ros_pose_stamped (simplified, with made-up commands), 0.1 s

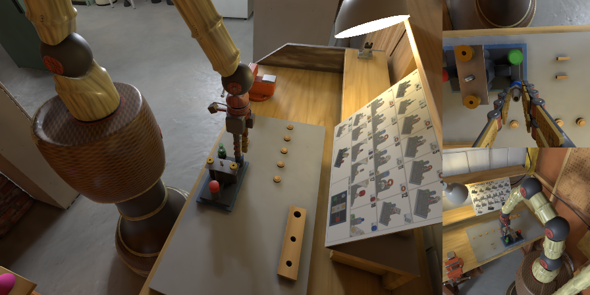R 441 -268 896, -1 0 -100, 64 77 0, 20. Base. Camera 244 -775 1522, 17 65 -74, 94 -34 -8
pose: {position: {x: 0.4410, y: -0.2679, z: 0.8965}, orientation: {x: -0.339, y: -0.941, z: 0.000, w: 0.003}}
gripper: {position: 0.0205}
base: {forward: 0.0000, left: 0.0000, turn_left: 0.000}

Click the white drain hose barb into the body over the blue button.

pose: {position: {x: 0.4407, y: -0.2677, z: 0.8928}, orientation: {x: -0.339, y: -0.941, z: 0.000, w: 0.003}}
gripper: {position: 0.0119}
base: {forward: 0.0000, left: -0.0001, turn_left: 0.000}
